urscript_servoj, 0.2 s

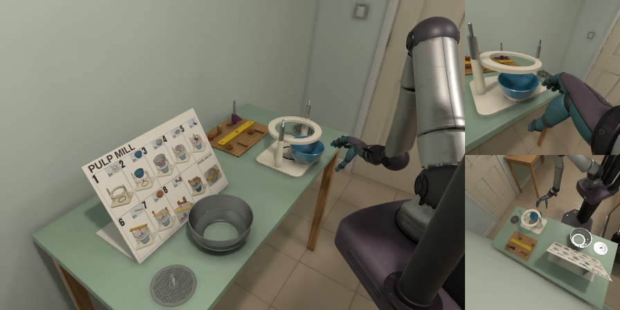R joints 23 53 -6 121 -36 -64 37, 539 -98 87, 48 35 -80, 87 -30 39, 92, tips 15 -7 124, 21 100 125, 4 101 125, -12 101 122, -27 97 106. Torso joints 725. Base. Camera -265 530 719, 80 -23 -56, -27 -96 1
servoj([0.3968, 0.9303, -0.1028, 2.1122, -0.6211, -1.1176, 0.6505])
rq_move(10)
set_thumb([0.015, -0.007, 0.124])
set_index([0.021, 0.100, 0.125])
set_middle([0.004, 0.101, 0.125])
set_ring([-0.012, 0.101, 0.122])
set_little([-0.027, 0.097, 0.106])
set_torso([0.725])
set_base([0.000, 0.000, 0.0000])

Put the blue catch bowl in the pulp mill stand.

servoj([0.4282, 0.9629, -0.0361, 2.0998, -0.5209, -1.0838, 0.8144])
rq_move(9)
set_little([-0.028, 0.100, 0.104])
